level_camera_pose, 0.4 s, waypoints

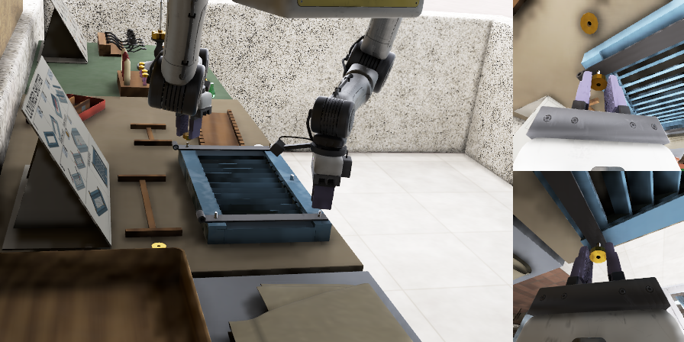R 180 531 1258, 0 100 0, 4 0 100, 24. L -121 527 1608, 0 100 0, 89 0 -46, 24. Base. Camera 1412, 3 36 93, 100 -9 0
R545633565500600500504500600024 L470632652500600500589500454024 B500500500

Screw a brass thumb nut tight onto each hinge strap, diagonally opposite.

R545633565500600500504500600000 L470633652500600500589500454000
